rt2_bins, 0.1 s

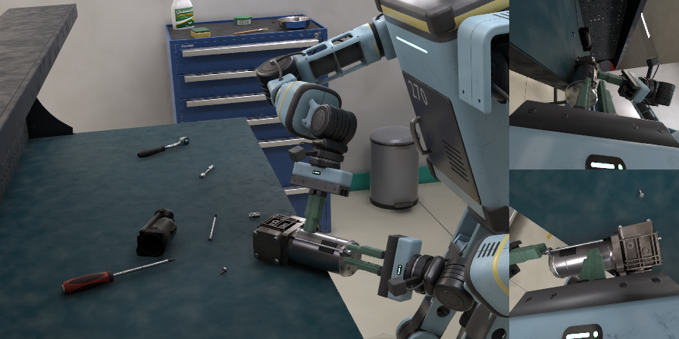R 373 83 86, 32 30 -90, 71 -70 2, 0. L 316 185 66, 70 -71 1, -26 -24 93, 14. Base. Camera 655 1385 697, -13 -93 -34, -99 15 -5

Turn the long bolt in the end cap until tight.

0 128 128 128 128 128 128 255 127 128 129 155 105 128 255 128 128 128
